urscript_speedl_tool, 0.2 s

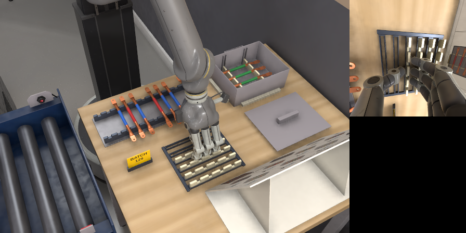R 68 842 621, 9 98 -19, 44 -21 -87, 13, tips 0 -19 175, 30 17 178, 0 17 178, -30 17 178. Base. Camera 1714, -1 75 66, 100 1 0

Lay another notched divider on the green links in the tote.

speedl(in_tool([-0.002, -0.004, 0.013, 0.00, 0.00, 0.00]), a=5)
rq_move(234)
set_thumb([0.000, -0.005, 0.000])
set_index([0.000, 0.000, 0.000])
set_middle([0.000, 0.000, 0.000])
set_ring([0.000, 0.000, 0.000])
set_base([0.000, 0.000, 0.00])
